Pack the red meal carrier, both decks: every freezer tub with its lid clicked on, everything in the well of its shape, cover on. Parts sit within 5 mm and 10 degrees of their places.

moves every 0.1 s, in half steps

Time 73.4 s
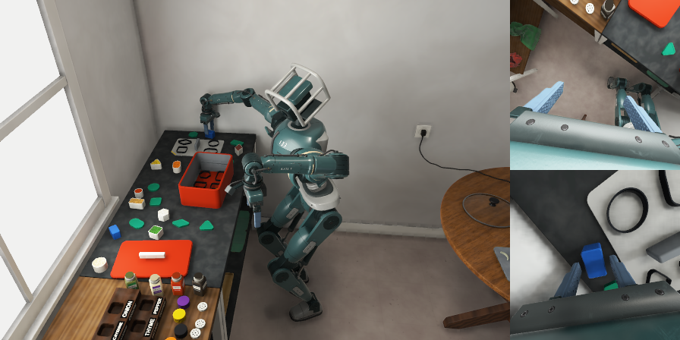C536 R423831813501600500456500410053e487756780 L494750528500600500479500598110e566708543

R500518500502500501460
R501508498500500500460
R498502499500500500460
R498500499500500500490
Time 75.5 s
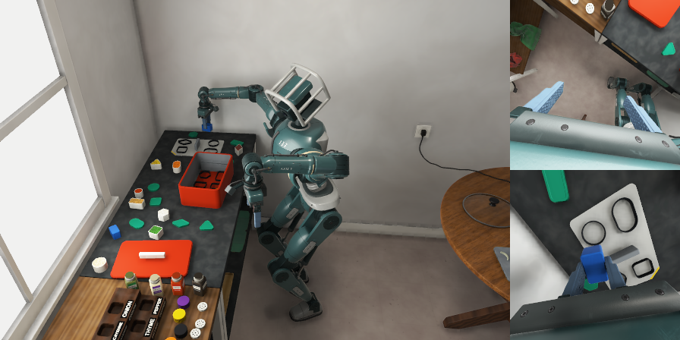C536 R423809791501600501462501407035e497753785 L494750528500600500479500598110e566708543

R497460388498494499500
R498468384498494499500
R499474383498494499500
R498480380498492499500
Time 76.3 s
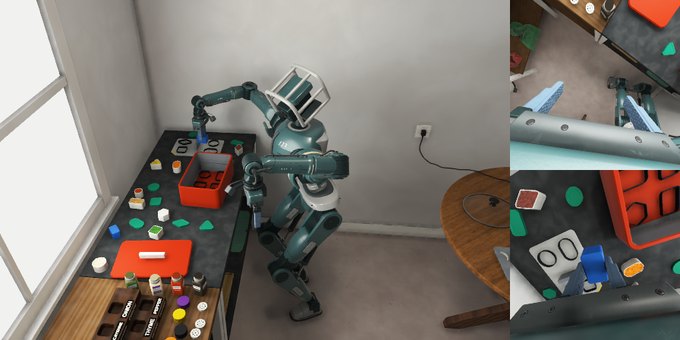C536 R422799740501600501472501404035e487746779 L494750528500600500479500598110e566709543

R497492382498492499500
R497496382500494500500
R497496382500494500500
R497498382500494500500
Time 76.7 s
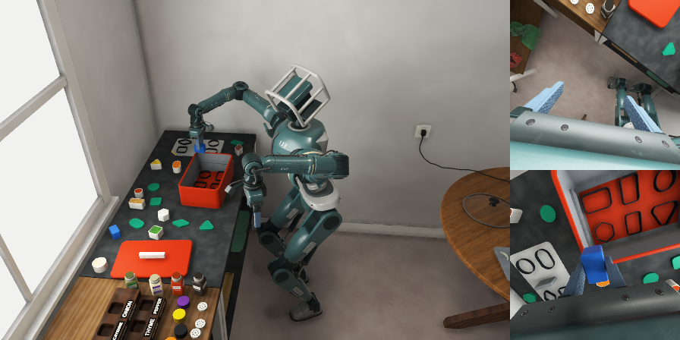C536 R421798714501600501477501403035e475740769 L494750528500600500479500598110e566709543

R499498383498494499500e446472432
R499500387498492499500
R498502395499494502500
R498510417499496502500
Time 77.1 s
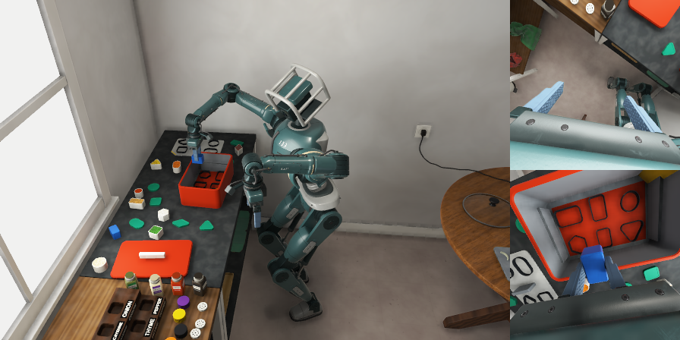C536 R421799691501600501481501402035e464736753 L494750528500600500479500598110e566708543

R499510441500496500500
R499506471
R499502491
hold
hold
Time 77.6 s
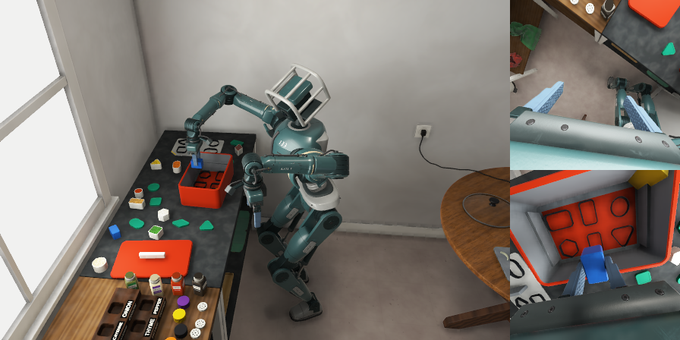C536 R421800685501600501482501402035e460736747 L494750528500600500479500598110e566708543

R500536500
R502574501499500502500
R502594501
R500592500
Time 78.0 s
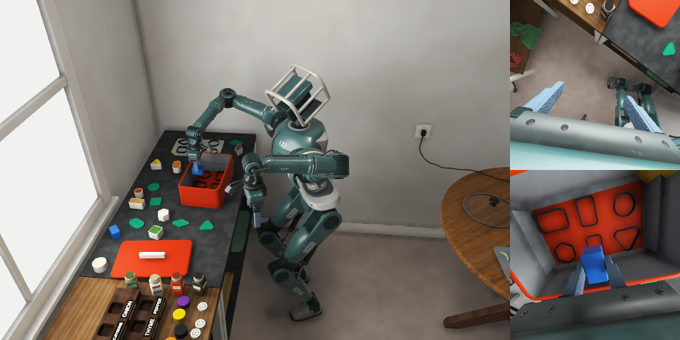C536 R421813685501600501482501402035e459742747 L494750528500600500479500598110e566709543

R500578500e490528492
R500560500
R500540500
R500530500
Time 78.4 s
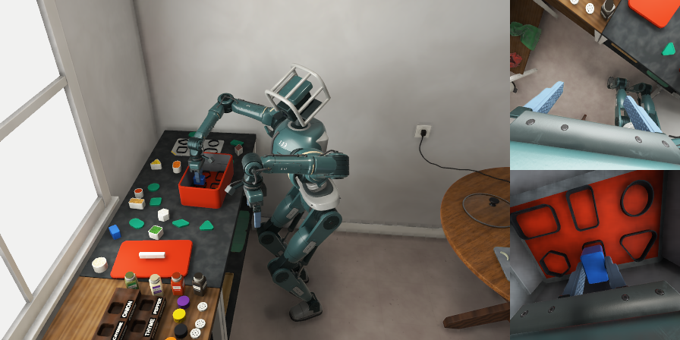C536 R421827685500600501482501402035e457747745 L494750528500600500479500598110e566709543

R500524500
R500520500
R500510500
R500504500
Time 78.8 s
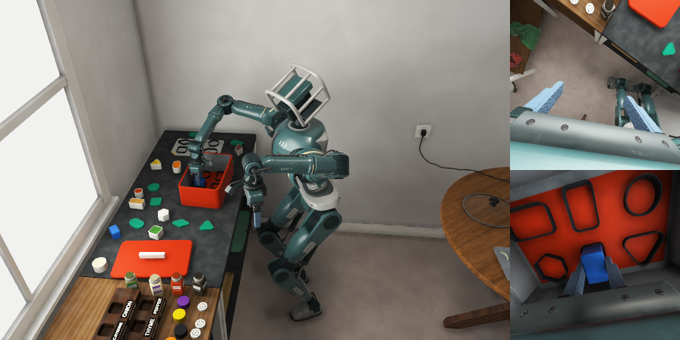C536 R421831685500600501482501402035e457749745 L494750528500600500479500598110e566709543

hold
hold
R500502500500500500514
hold
hold
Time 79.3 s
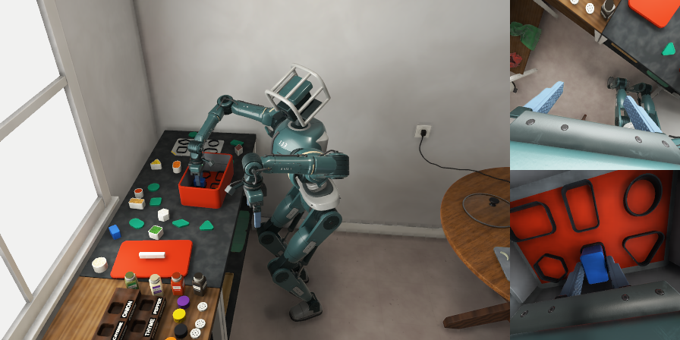C536 R421832685500600500483501402045e457749745 L494750528500600500479500598110e566709543

hold
R500498500
hold
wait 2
R500470500
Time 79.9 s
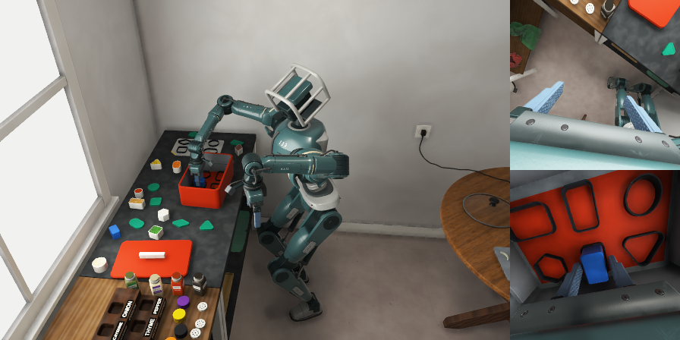C536 R421831685500600501483501402049e457749745 L494750528500600500479500598110e566709543

R501436503500504500500
R506408511500506500500
R513400527500506500513
R524416558500508500500e543462559
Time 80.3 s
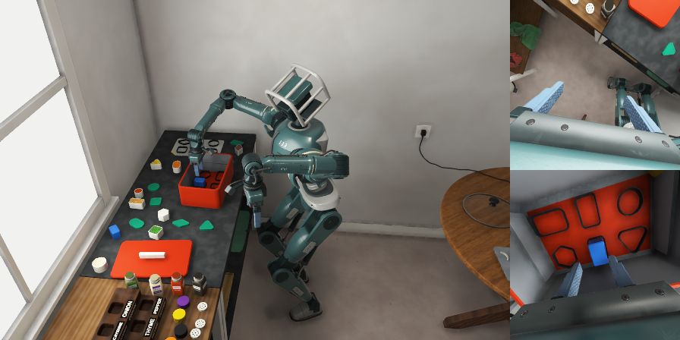C536 R423814688500600500479500402054e460742750 L494750528500600500479500598110e566709543

R536444586501508498500
R544472603501508498500
R546490608500508500500
R547498611500508500500
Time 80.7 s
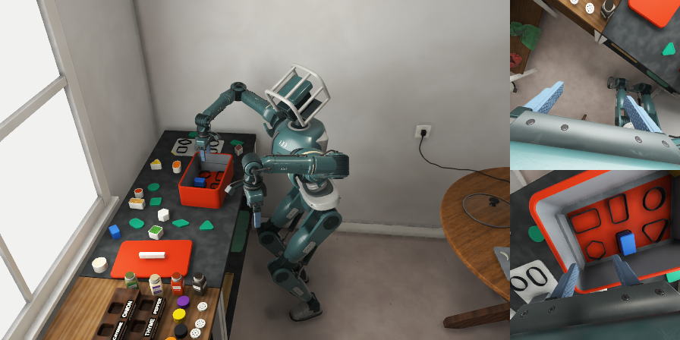C536 R431805709500600500473500404062e475741769 L494750528500600500479500598110e566709543

R547500611501508498500
R547502611501508498500
R545504610501508498500
R545502610501508498500
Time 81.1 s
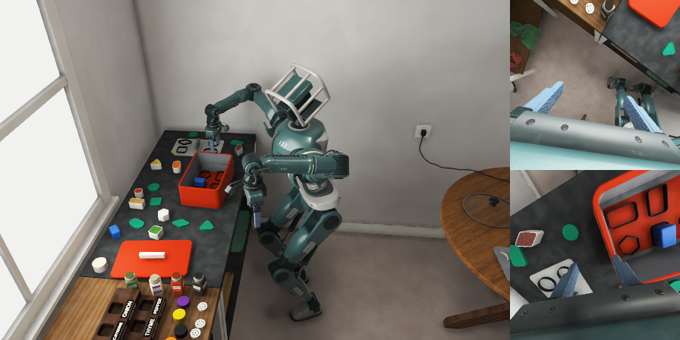C536 R441805732500600500467500406062e495751784 L494750528500600500479500598110e566709543

R547502611501506498500
R547506611500506500500
R545510610502508501500e592562514
R545514610503508499500
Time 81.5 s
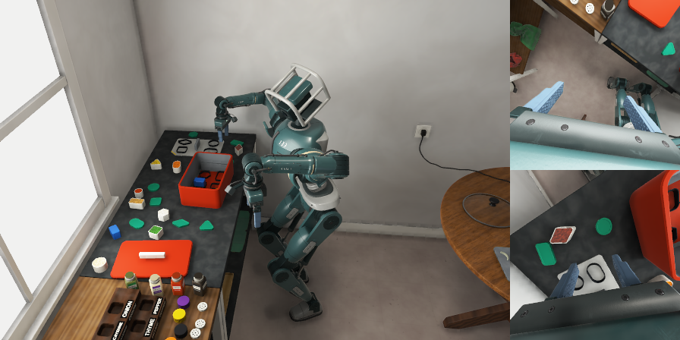C536 R452806756500600499462499408062e517764791 L494750528500600500479500598110e566709543

R545520610501508498500
R544530607501508498500e577526497
R542542602501508498500e569508496
R536556591503508499500e556498495
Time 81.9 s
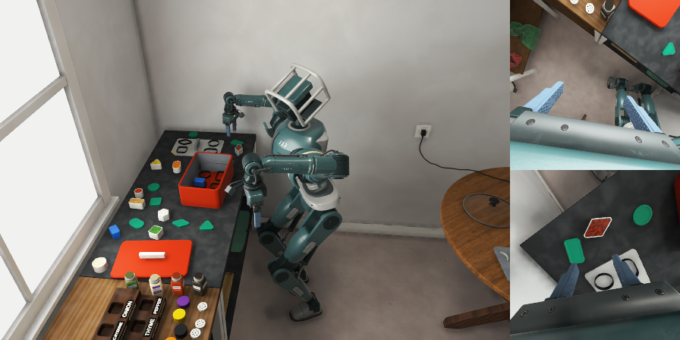C536 R461813779501600499457499410062e534771790 L494750528500600500479500598110e566709543

R530568573502506501500
R520568545502506501500
R508558523
R501534507500502500500
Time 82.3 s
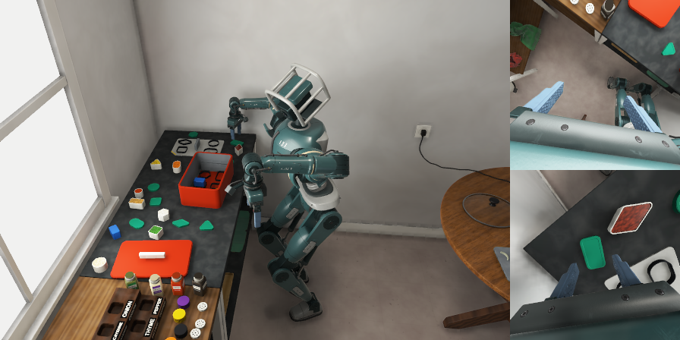C536 R466827790501600500453500412062e540770789 L494750528500600500479500598110e566708543

hold
hold
hold
hold
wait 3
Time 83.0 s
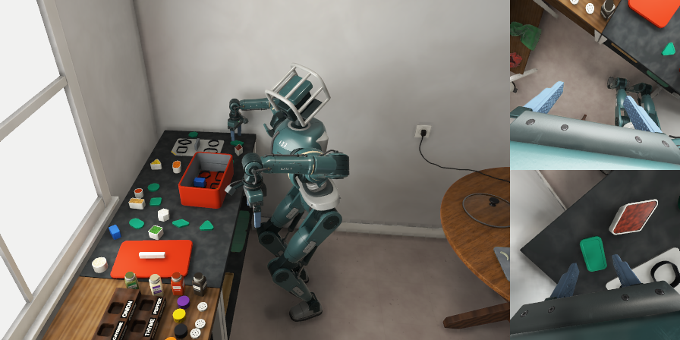C536 R466828790501600499452500412062e540770789 L494750528500600500479500598110e566708543

R502528501e503506499
R504554502e501508498
R504552502500502500500
R501534498502502501460
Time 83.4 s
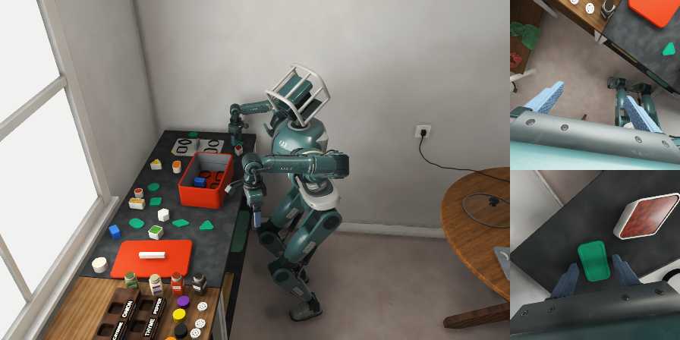C536 R466837790501600499452500412062e540771789 L494750528500600500479500598110e566708543

R501520498502500501460
R500508500500500500460
R500502500500500500460
R500502500500500500490
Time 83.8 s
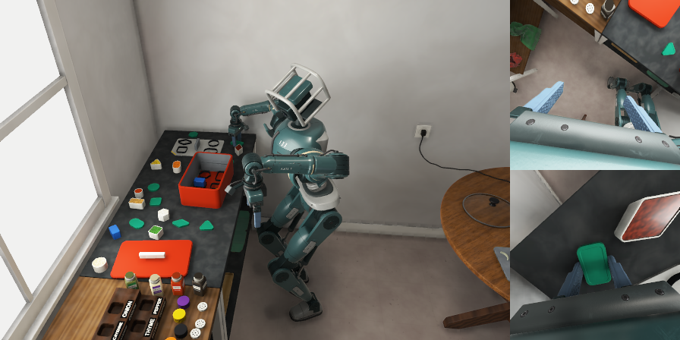C536 R466839790501600500452500412045e540771789 L494750528500600500479500598110e566708543

R500502500500500500490
R500502500500500500490
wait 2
R491472501500502500500
R477442503500506500500e483496504
R449430507500510500500e456490508
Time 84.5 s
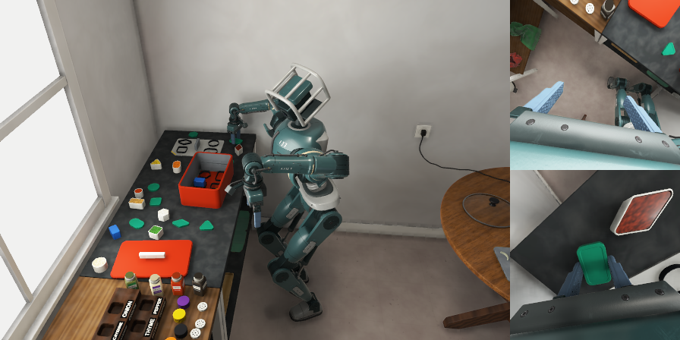C536 R464833791500600500450500413045e538771790 L494750528500600500479500598110e566709543

R421432513500510500500e420478510
R399446514501510498500e397464507
R390462515500512500500
R387474516500512500500
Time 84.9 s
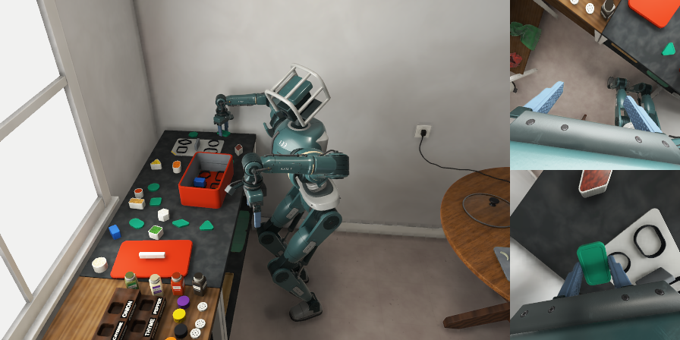C536 R444821794501600500443501418045e518763791 L494750528500600500479500598110e566708543

R387482516502510501500
R388488514502510501500
R392492516501510503500
R410498514501508503500
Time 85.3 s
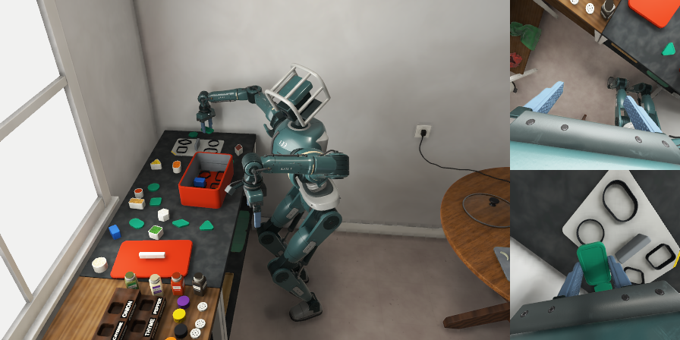C536 R419818797501600500436501423045e492753783 L494750528500600500479500598110e566708543

R430500512502506501500
R460500507502504501500
hold
hold
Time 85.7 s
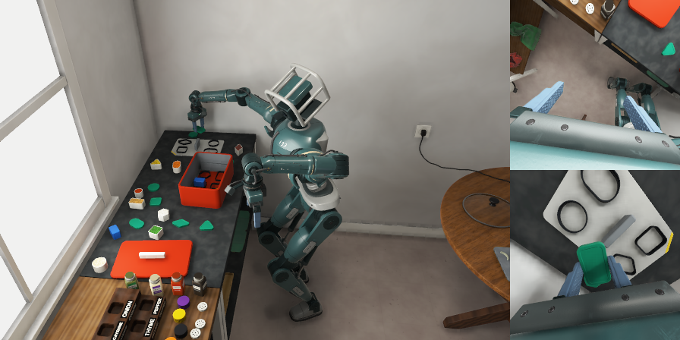C536 R410818798501600501434501425045e480752775 L494750528500600500479500598110e566709543

hold
hold
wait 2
R502502501
hold
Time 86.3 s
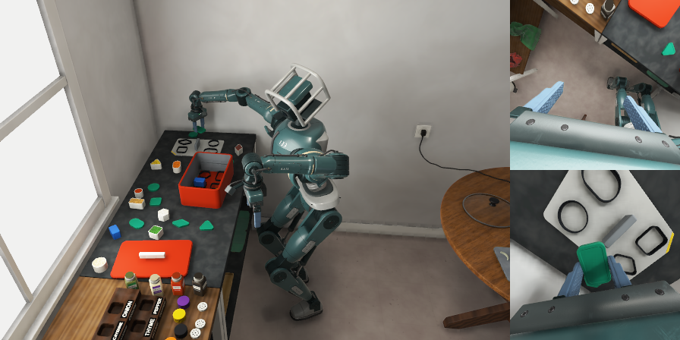C536 R410818798501600501434501425045e480752776 L494750528500600500479500598110e566708543

hold
hold
B501502503
B504508511
B508517523
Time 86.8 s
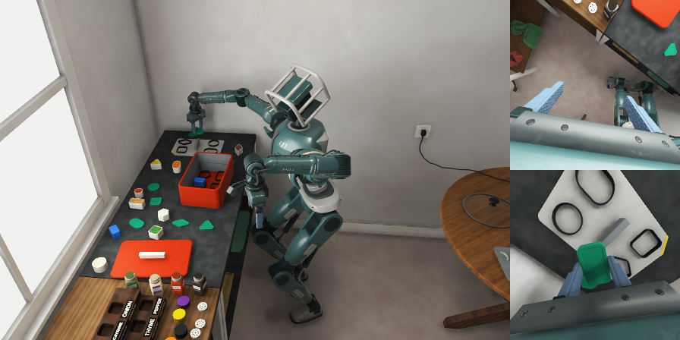C536 R407818793501600500436501424045e479752773 L496750525500600500477500597110e567708542

B511525533
B513529538
B513529538
B512525534
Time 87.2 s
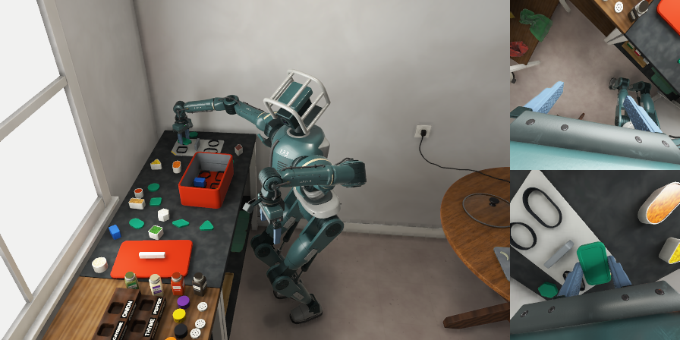C536 R390818762501600501445501417045e464752752 L509750505500600500466500594110e578709532

B509519527
B505511516
B503505508
B505507512
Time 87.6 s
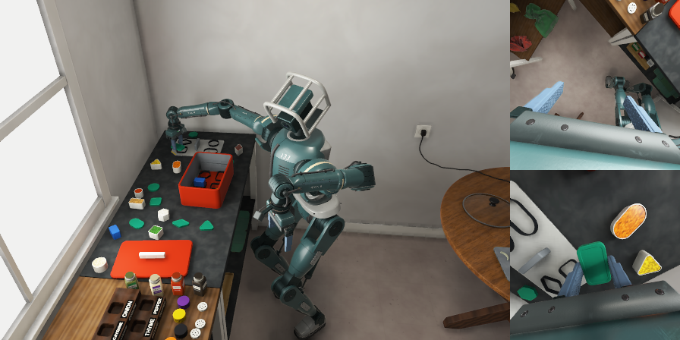C536 R384818749501600501449501414045e458752740 L516750499500600500461500592110e584709527

B511515525
B517524537
B520528543
B520528542
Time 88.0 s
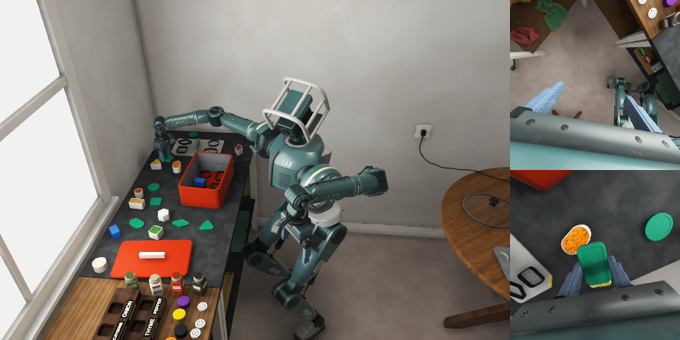C536 R370818717501600501459501409045e446752720 L529751483500600500451500587110e592709520

B516523535
B510515523
B505506510
B506506511
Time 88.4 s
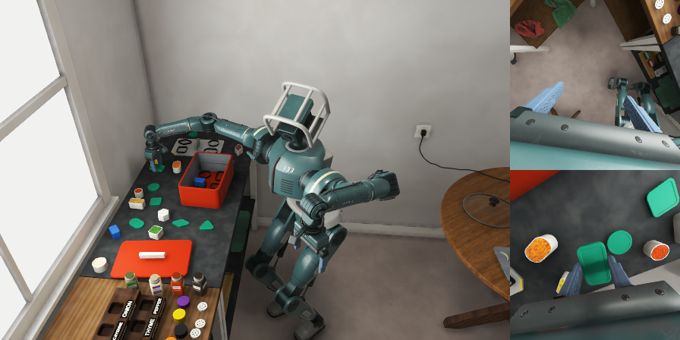C536 R365818700501600501464501407045e439752703 L538750475500600500446500584110e600709515

B514513524
B522522539
B526526546
B525526545
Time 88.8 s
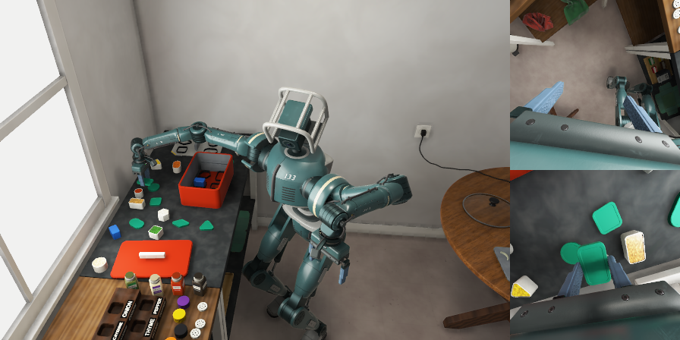C536 R354818664501600501476501403045e428752681 L552751462500600500436500577110e608709510

B520521535
B512512520
hold
hold
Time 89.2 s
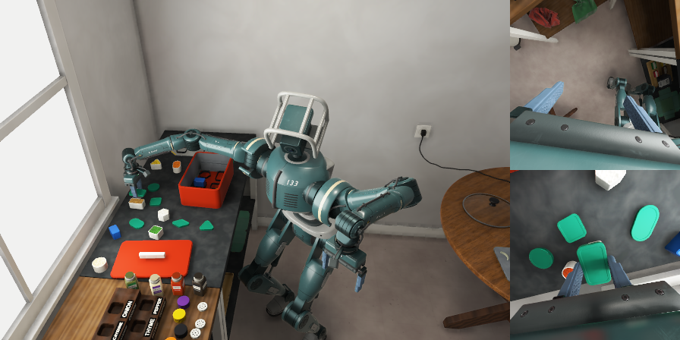C536 R351818648500600501481502402045e423752664 L559750456500600501432500574110e614709506

hold
hold
hold
hold
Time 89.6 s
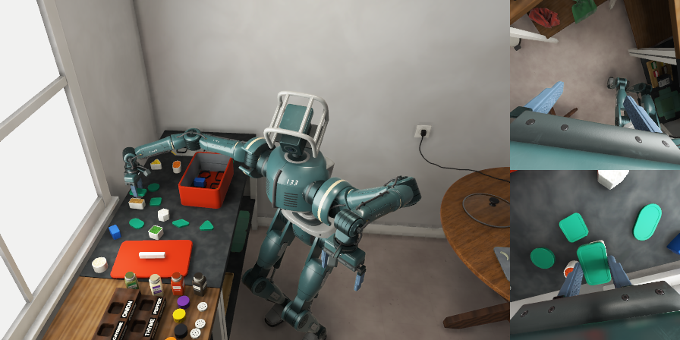C536 R351818649500600501481501402045e423752665 L559750457500600500433500574110e614708507

hold
R482524497
R467548495500498500500
R474554496
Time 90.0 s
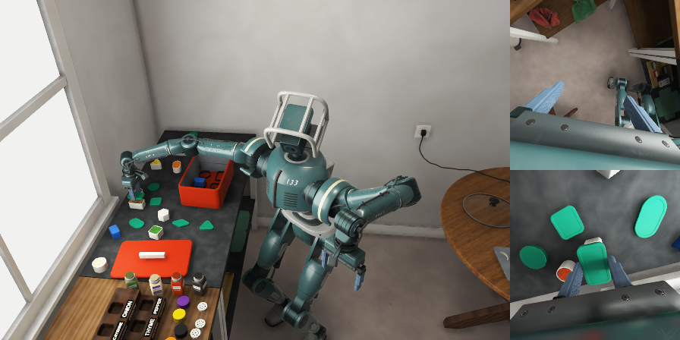C536 R347825648501600501481501402045e420756657 L559750457500600500433500574110e614708507

R490542498
R500526500
R499518502500500500500
R499516502
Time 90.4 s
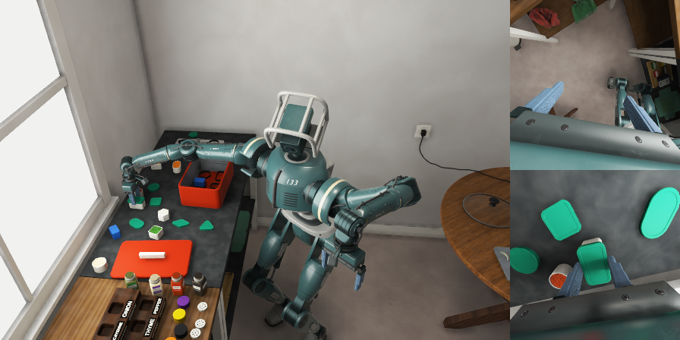C536 R346830648501600501481501402045e419760653 L559750457500600500433500574110e614708507

R501512498
hold
hold
R500502500
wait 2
R500510500
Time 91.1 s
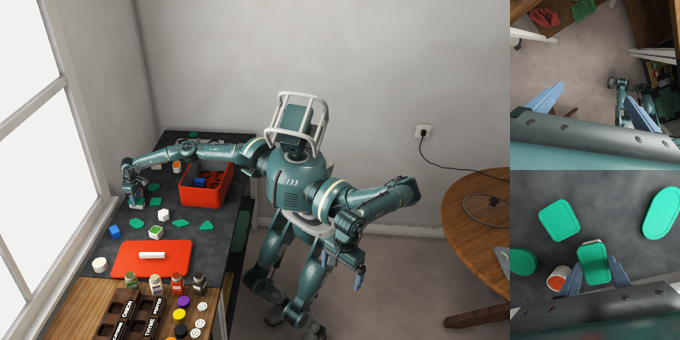C536 R346832648501600501481501402045e419761652 L559750457500600500433500574110e614708507

R500516500
R500520500
R500524500
R500524500
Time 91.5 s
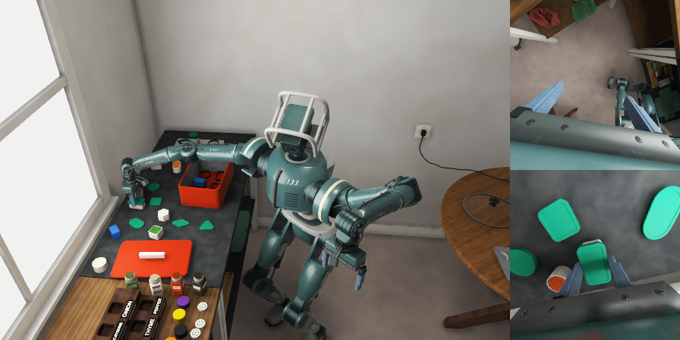C536 R346832648500600501481501402045e419762651 L560750457500600500433500574110e614708506

hold
hold
hold
R500504500
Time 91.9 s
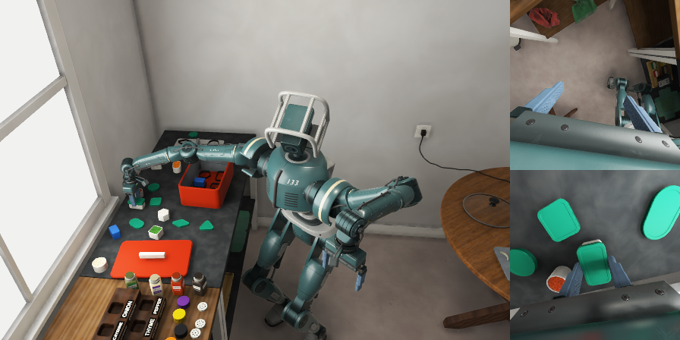C536 R346832648500600501481501402045e419762651 L560751457500600500433500574110e614709506

R500486500
R500466500
R504448500
R516440498
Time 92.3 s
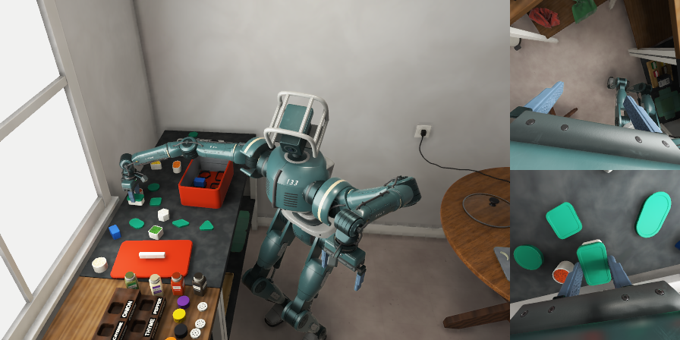C536 R347824648501600501482501402045e420758654 L559750457500600500433500574110e614709507

R525442497
R519462497
hold
R501500498
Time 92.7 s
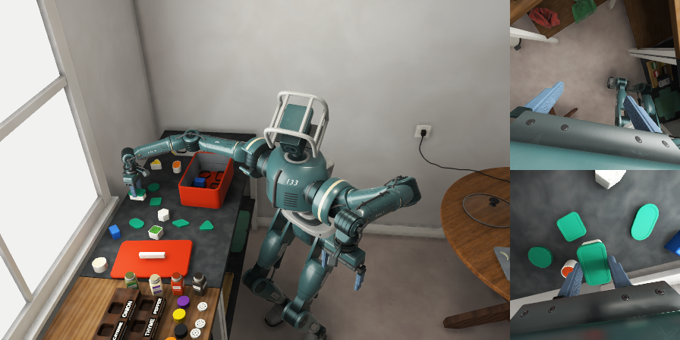C536 R350818648501600501481501402045e422753662 L559750457500600500433500574110e614708507

hold
hold
R510470502500514500500
R526442506500528500500
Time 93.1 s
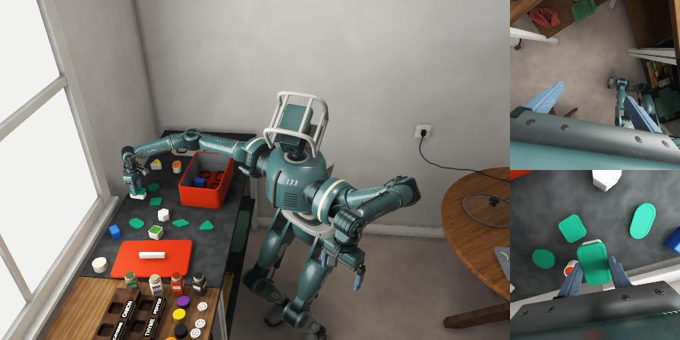C536 R351814648501600501474501403045e423752664 L559750457500600500433500574110e614708507

R555430514498540499500
R581436523499546497500
R600450526501550498500
R608462528501550498500
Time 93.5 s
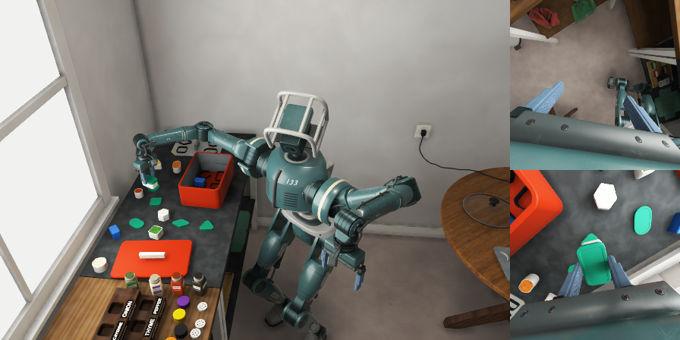C536 R369801652500600501443501418045e434753683 L559750457500600500433500574110e614708507

R611472529499550497500
R613480530499552497500e572564562
R616486529499552497500e570562551
R616492529500550496500e579540550
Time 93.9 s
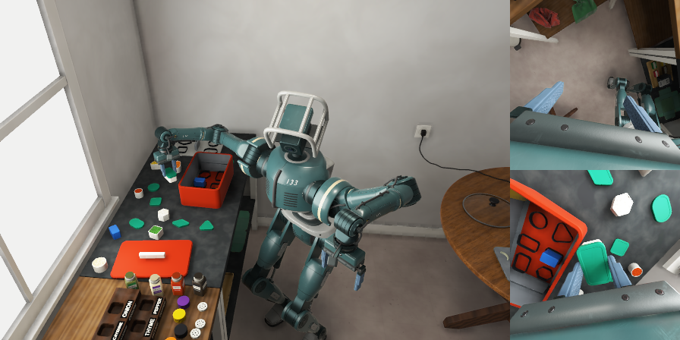C536 R394797659500600500416500446045e450766697 L559750457500600500433500574110e614708507

R613494530500548496500e582520547
R607494529501546498500e584510542
R594496524501540498500e582496536
R577498519499532497500e571486527
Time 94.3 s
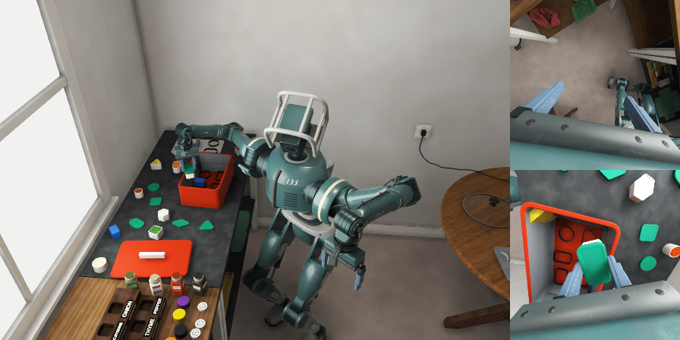C536 R416795665501600500403501475045e468769707 L559750457500600500433500574110e614708507

R543500511499520497500e541488515
R514500504
hold
hold
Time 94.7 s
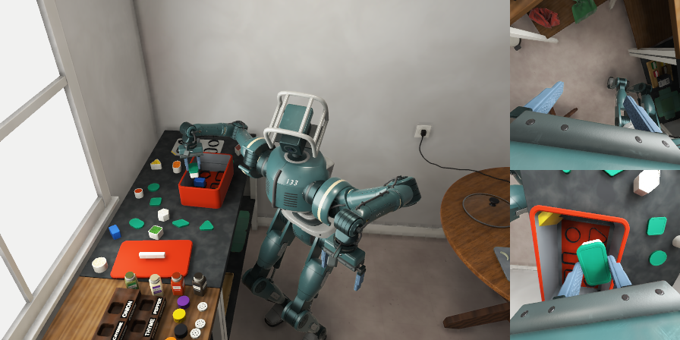C536 R419795665501600500402501481045e473768709 L559750457500600500433500574110e614709507

hold
B500500499
B500500497
B500500494
B500500491
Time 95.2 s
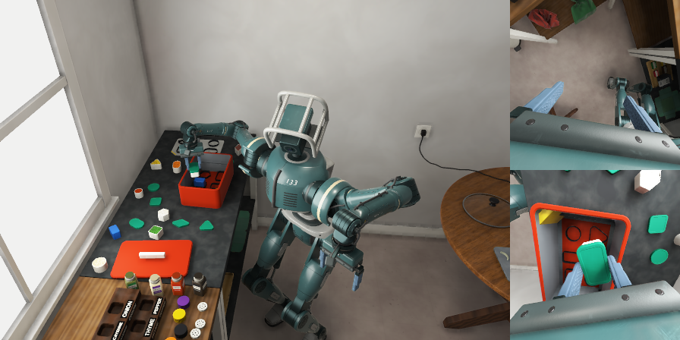C536 R420795667501600500402501482045e474768709 L557750457500600500433500575110e613709506

B500500489
B500500488
B500500486
B500500484
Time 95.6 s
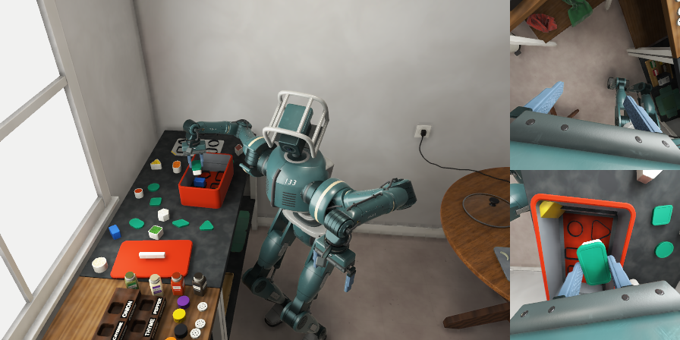C536 R423795672501600500401501486045e478768712 L551750456500600500437500577110e609709503

B500500484
B500500484
B500500484
B500500484
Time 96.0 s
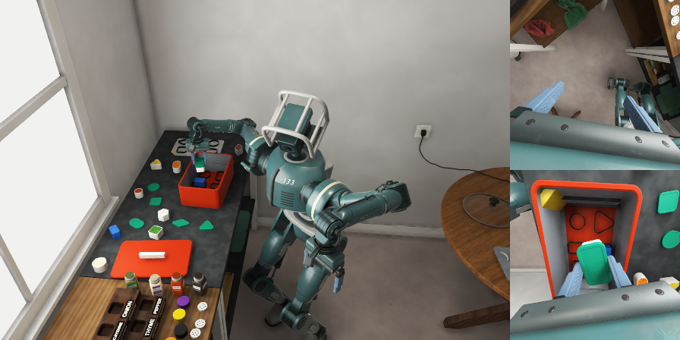C536 R426795678501600500400501491045e484768715 L544750456500600500440500580110e604708500

B500500485
B500500486
B500500488
B500500491
